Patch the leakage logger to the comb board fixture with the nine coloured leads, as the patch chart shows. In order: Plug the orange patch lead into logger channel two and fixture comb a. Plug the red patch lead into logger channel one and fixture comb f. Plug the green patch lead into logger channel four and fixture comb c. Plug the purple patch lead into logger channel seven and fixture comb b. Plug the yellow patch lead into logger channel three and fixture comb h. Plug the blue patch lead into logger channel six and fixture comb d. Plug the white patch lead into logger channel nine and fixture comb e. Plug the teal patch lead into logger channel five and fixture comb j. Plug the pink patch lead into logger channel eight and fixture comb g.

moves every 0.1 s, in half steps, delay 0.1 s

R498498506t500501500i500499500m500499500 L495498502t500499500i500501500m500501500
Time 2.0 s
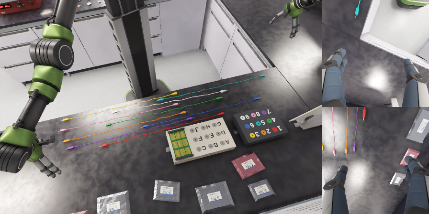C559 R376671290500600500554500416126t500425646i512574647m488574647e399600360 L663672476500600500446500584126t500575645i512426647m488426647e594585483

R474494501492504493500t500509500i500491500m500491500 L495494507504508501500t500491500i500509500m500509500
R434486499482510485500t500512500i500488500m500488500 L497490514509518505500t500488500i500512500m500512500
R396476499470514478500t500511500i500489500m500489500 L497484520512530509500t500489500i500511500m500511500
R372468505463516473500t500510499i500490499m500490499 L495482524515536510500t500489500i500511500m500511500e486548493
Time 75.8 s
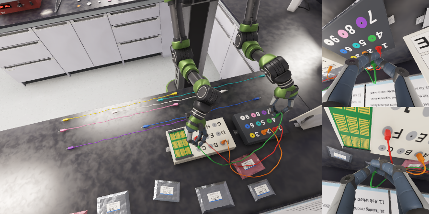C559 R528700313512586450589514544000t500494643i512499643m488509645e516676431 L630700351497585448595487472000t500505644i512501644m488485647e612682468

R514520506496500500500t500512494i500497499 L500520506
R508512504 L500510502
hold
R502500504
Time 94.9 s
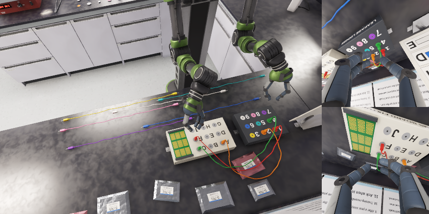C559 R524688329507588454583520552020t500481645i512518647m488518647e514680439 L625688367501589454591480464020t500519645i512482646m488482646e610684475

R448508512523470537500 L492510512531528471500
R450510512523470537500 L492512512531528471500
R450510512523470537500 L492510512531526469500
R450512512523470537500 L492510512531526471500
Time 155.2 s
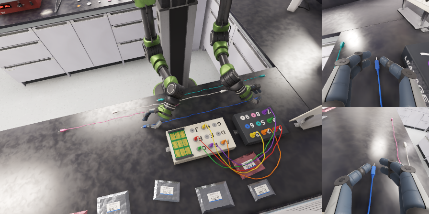C559 R466717350417552480463476590020t500481645i512518647m488518647e474688458 L625717390583552522511524403020t500519645i512482646m488482646e577687481

hold
L500498502
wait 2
R498512498 L500512502
R498528496 L500526502498502502500
R496542496 L500540502
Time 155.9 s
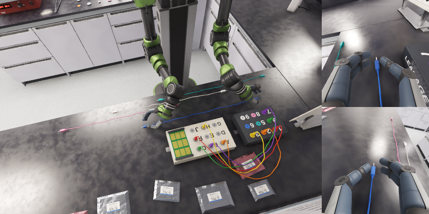C559 R466717350417552480463476590020t500481645i512518647m488518647e474688458 L625717390583552522511524403020t500519645i512482646m488482646e577687482

R498548498 L500546500
R498540500 L500540502
R498528500 L500528502
R500516502 L500516502
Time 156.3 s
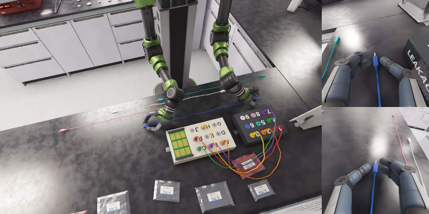C559 R465725349417552480464476590020t500481645i512518647m488518647e474688457 L625725390583552521510523403020t500519645i512482646m488482646e577687482

hold
R500502502
hold
hold
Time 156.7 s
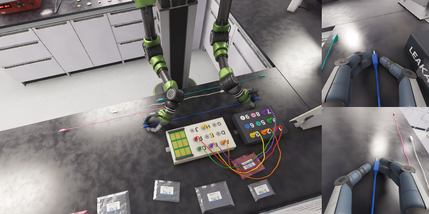C559 R465726349417552480463476590020t500481645i512518647m488518647e474688457 L625726390583552521510523403020t500519645i512482646m488482646e577687482

Rt500504500i500494500m500494500 Lt500496500i500504500m500504500
R500504502 L500502502
Lt500496500i500504500
R498504502498500500500t500504500i500494499m500493499 Lt500496500i500504500m500505500
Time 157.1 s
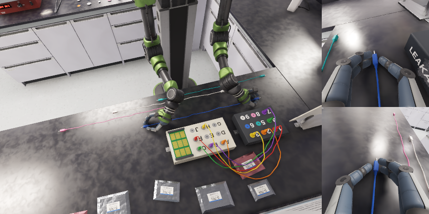C559 R465726349417552480463476590014t500485645i512513647m488518648e474687457 L625726390583553521510523403014t500515645i512486646m488483647e577687482

Rt500504500i500494500m500492499 Lt500496500i500504500m500505500
Rt500504500 Lt500496500i500504500m500506500
Rt500504500i500495500m500492499 Lt500496500i500504500
Rt500504500m500491498 Lt500496500i500504500m500507499
